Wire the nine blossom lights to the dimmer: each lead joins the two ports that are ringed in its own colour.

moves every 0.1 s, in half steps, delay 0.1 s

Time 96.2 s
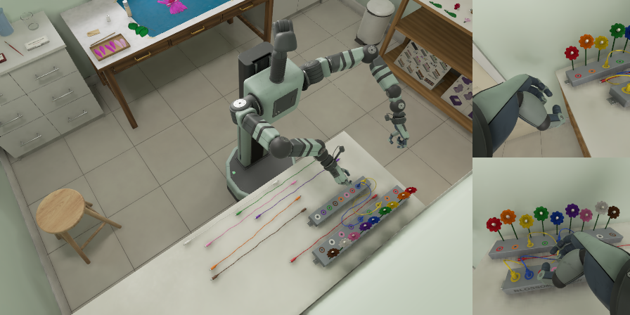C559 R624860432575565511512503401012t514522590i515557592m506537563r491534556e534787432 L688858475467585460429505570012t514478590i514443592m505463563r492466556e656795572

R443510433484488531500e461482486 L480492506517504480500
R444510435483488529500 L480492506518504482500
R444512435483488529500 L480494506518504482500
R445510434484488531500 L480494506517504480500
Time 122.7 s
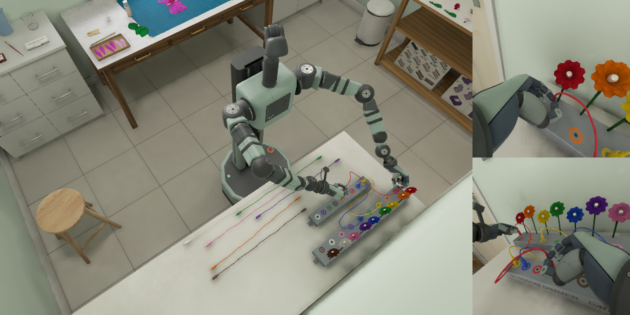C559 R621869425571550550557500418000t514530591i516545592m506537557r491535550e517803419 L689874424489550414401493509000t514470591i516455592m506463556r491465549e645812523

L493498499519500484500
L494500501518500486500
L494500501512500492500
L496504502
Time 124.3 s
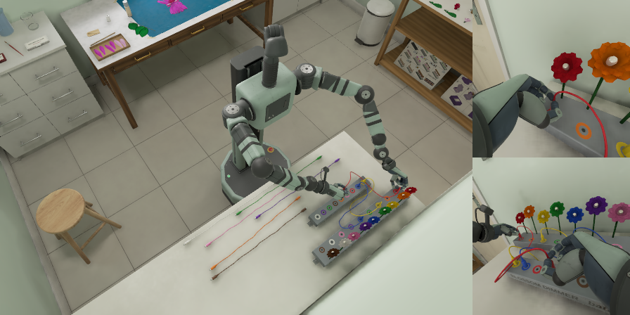C559 R621869425571550550557500418000t514530591i516545592m506537557r491535550e517803419 L688877424495562422400502508000t515470591i516455592m506463556r491465549e644810520

L497502506
L500502504t501495498
L503502501t501494497i501505497m500500499r500500499
L502502499i501506497m500500498
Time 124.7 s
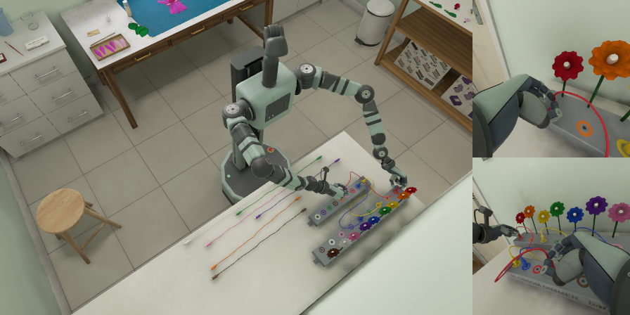C559 R621869425571550550557500418000t514530591i516545592m506537557r491535550e517803419 L688877425495562422400503508000t515470591i516455592m506463556r491465549e644810520

L497502499t501493497r500499498
L496502502i501507496m500500498
L496502502t500492496
hold
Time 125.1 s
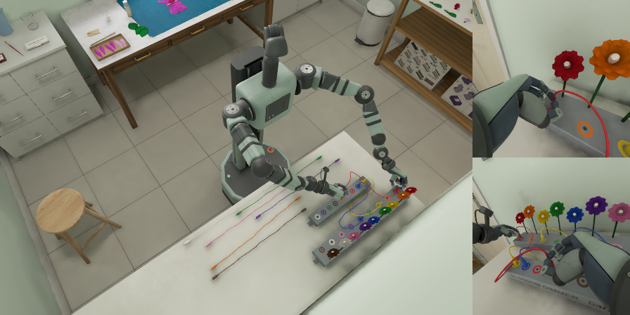C559 R621869425571550550557500418000t514530591i516545592m506537557r491535550e517803419 L688877424495562422400502508000t515470591i517455592m506463553r491464547e644811520

hold
L497502499
hold
L497510499
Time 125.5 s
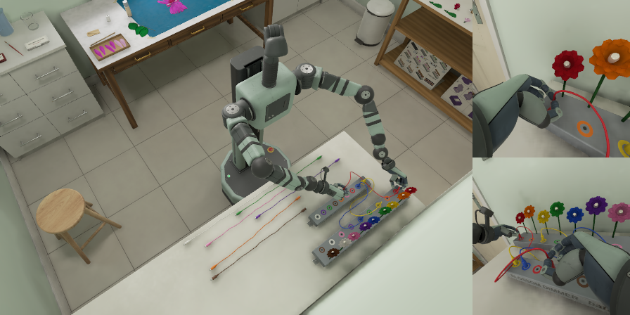C559 R621869425571550550557500418000t514530591i516545592m506537557r491535550e517803419 L688878424495562422400502508000t516469591i517455592m506463553r491464547e644811520

L498518501
L496528505
L495536507
L495538507
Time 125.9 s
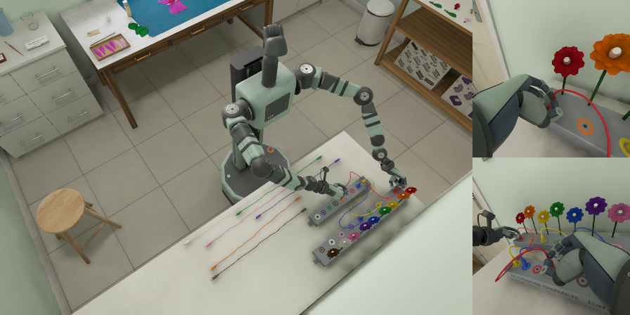C559 R621868425571550549557500418000t514530591i516545592m506537557r491535550e517803419 L688879424496561421400503508000t516469590i517455592m506463553r491464547e644813519

L492546511
L493546513505502502500
L493544513
L496530509
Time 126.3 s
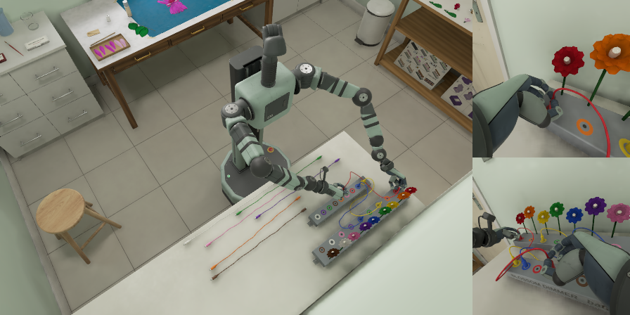C559 R620868425571550549557499418000t514530591i516545592m506537557r491535550e517803419 L688880424496560420400504508000t517468589i518454591m506463553r491464547e643814518

L497516506
L498506505
L499500503
L499498503
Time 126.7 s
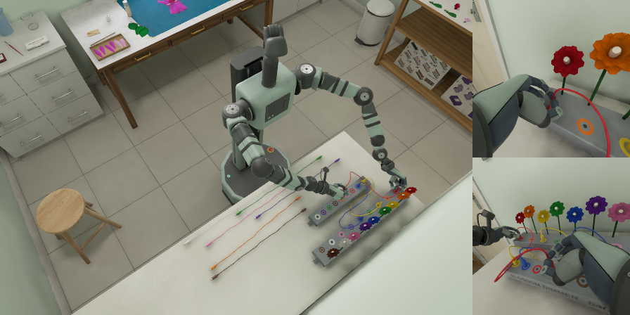C559 R621869425571550550557500418000t514530591i516545592m506537557r491535550e517803419 L688879424495562422400503509000t516469590i517454592m506463553r491464547e644813519

hold
hold
R507490505502506499500 L499498503
R518480509502514499500 L499496503t499497498i499503497m500500502r500501501
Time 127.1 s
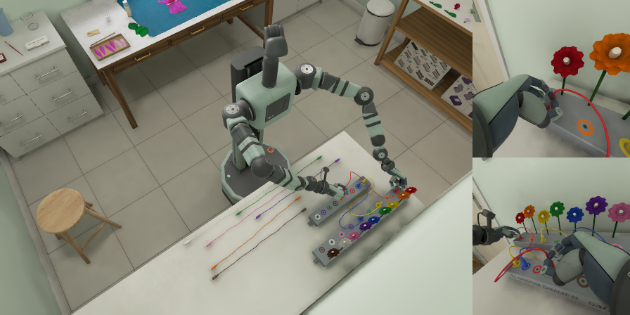C559 R621869425571550549557500418000t514530591i516545592m506537557r491535550e517803419 L688879424495562422400502509000t516469590i517455592m506463553r491464547e644812519

R531470516503522501500 L499494507t499504501i499496499m500501506r500501504
R540462520505528502500 L499488512t499509501i498490500m500501507r500502507
R544458520505530502500 L499480523t499510501i498489500
R544456520504532500500 L499468532t499506500m499500504r500501504
